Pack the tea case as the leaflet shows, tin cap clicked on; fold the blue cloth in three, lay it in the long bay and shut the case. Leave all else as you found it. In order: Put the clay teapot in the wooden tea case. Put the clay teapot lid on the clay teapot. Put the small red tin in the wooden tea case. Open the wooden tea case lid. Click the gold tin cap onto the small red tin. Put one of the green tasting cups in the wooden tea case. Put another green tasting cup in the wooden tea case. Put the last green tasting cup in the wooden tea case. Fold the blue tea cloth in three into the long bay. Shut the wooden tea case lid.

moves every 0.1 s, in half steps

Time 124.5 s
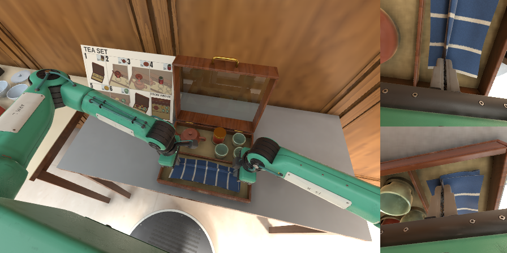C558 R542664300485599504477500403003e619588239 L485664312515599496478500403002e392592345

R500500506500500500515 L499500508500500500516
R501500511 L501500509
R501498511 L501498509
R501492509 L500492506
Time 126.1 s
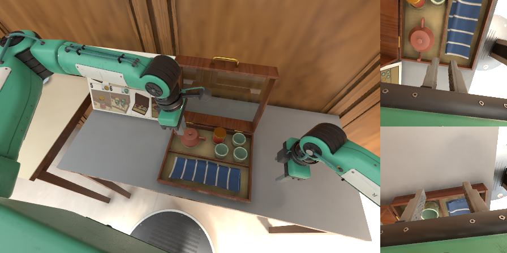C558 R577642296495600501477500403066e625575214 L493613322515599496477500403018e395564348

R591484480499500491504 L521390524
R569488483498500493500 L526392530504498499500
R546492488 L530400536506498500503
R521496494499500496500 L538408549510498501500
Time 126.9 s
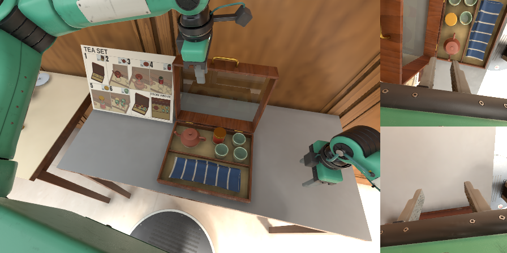C558 R593640292500600500477500403070e625573205 L510577342512599510479513403025e412541344

L565486596530498504500e572478486
L563498595532498505500e572488486
L557504587530498504503e568494487
L543504567525500502500e553498488
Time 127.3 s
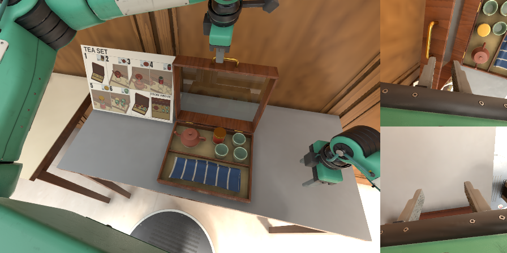C558 R594640292501600500477500403070e625573205 L523575361509595529480530407028e426538341

L527502545516500501500
L509502522
L502500507504500499500
hold
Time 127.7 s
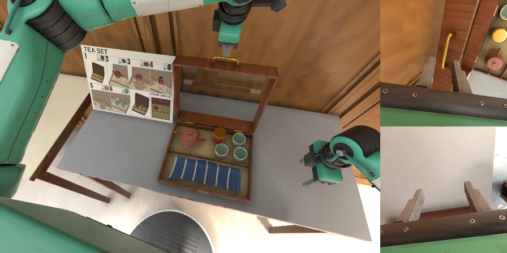C558 R593640292501600500477500403070e625573205 L527576367508593536479537409028e431538340

hold
L498506499
L497514503
L497526508
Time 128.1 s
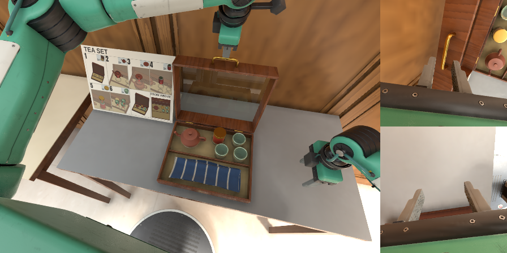C558 R593640292500600500477500403070e625573205 L528578368508593536479537410028e431538340

L499534510
L499538510
L501538511501500498500
L499528508
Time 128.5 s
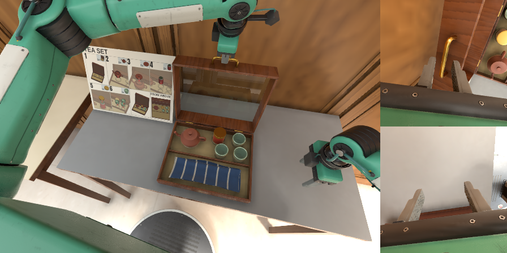C558 R593640292500600500477500403070e625573205 L528585370508593536479537410028e431543342

L498518506
L497506501
hold
hold
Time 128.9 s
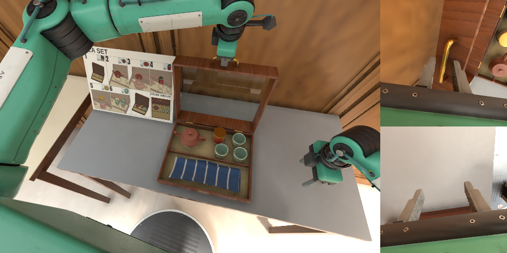C558 R593640292500600500477500403070e625573205 L528588371508593537480538410028e431545342

L496498499500500500480
hold
hold
hold
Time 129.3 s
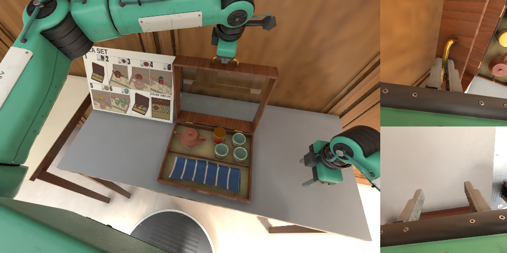C558 R593640292500600500477500403070e625573205 L528588371508593537479538410008e431545342

L497498495
L493496483
L489492463e494488498
L485488434e488482498
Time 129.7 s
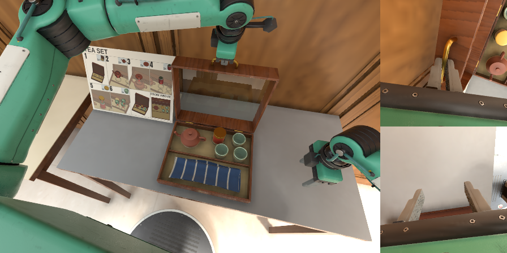C558 R593640293500600500477500403070e625573205 L527587367508593537479538410008e430543342

L478488408e484482499
L475494392e485488499
L473502387e490490499
L473510385e494492498
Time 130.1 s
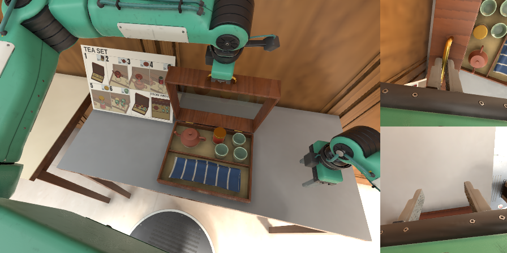C558 R593640292500600500477500403070e625573205 L522585345509592538479539410008e426539342

L473518387e503498499
L474528390e509500499
L474536390497500501500e518502498
L473544392e524508498
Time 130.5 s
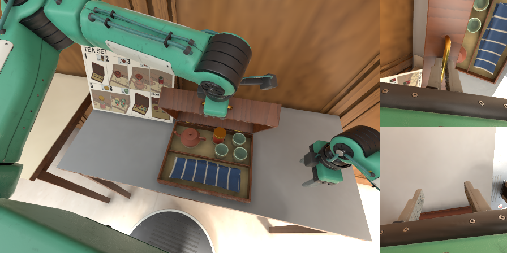C558 R593640292500600500477500403070e625573205 L517591323509592537480538410008e428538341

L473552398e530514498
L476558403e537520498
L476564408e544522496
L477572412e549526493
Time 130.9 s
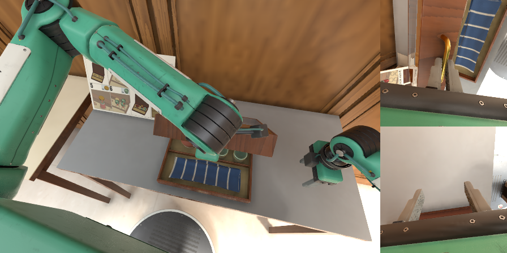C558 R593640292500600500477500403070e625573205 L513604303509592537480538410008e435541340

L477578418
L479586425
L479590430
L481594439
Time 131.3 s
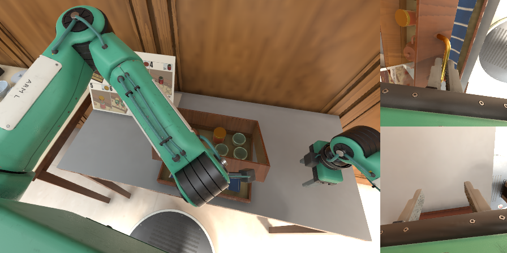C558 R593640292500600500477500403070e625573205 L510622288509592537480538410008e446549338

L484594448
L485590457
L488582466
L489572475
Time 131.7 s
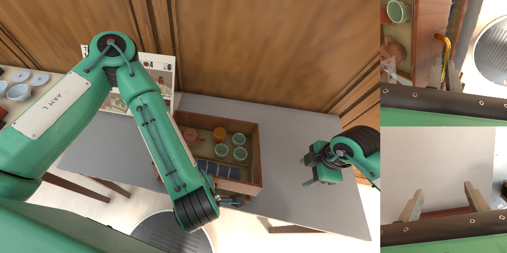C558 R593640292500600500477500403070e625573206 L508640280509593537480538410008e456560335

L491562482
L492552487e517526493
L493546489e515524492
L494538492
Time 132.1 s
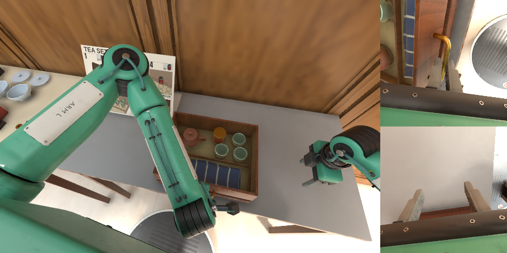C558 R593640292500600500477500403070e625573206 L507651277509593537480538410008e460567334

L496530494
L497520497
L497512497499500502514
L496506499
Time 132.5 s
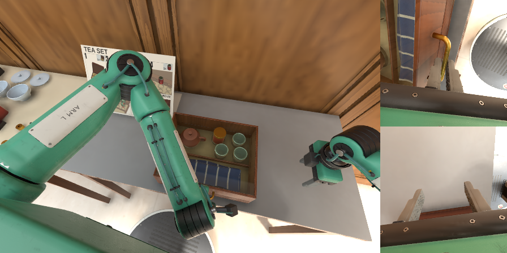C558 R593640292501600500477500403070e625573206 L507655277509593536480537409020e461570333

hold
hold
hold
hold
L497490495
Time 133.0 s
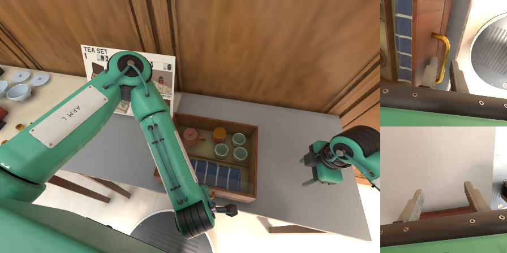C558 R593640292500600500477500403070e625573206 L507655277508593536480537409022e461571333

L497478490
L495462484
L494448481500500500507
L496436482498500499500
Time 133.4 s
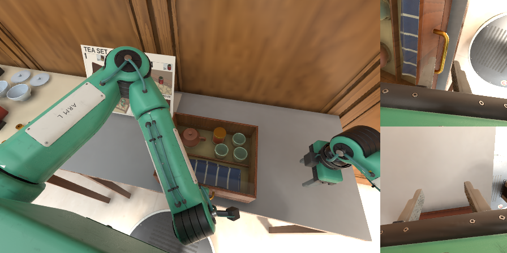C558 R593640292500600500477500403070e625573205 L506647274508593536480537409029e462568332

L498428487496500501518
L503422497489500502500
L506418506484500503517
L511418512482500504500
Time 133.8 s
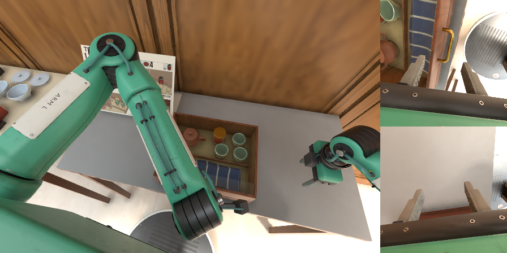C558 R593640292500600500477500403070e625573206 L507631274507596528479529407063e457561335

L510422514482500504507
L509440511486500504500
L504462508491500501500
L501482503496500501500
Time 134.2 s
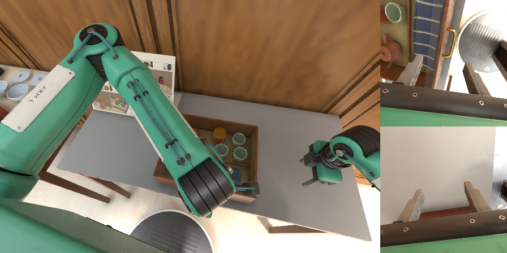C558 R593640292500600500477500403070e625573205 L509620276505598519478520404070e450557338

hold
L498498499
hold
hold
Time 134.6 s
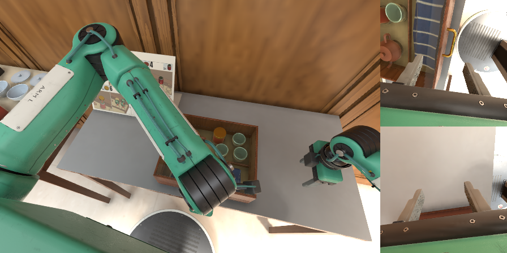C558 R593640292500600500477500403070e625573205 L509619277504598519478519404070e449557338

hold
hold
hold
hold
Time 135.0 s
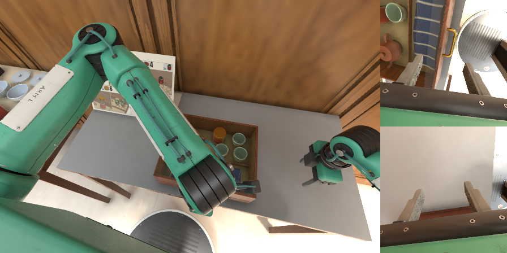C558 R593640292500600500477500403070e625573205 L509619277504598519478519404070e449557338

done
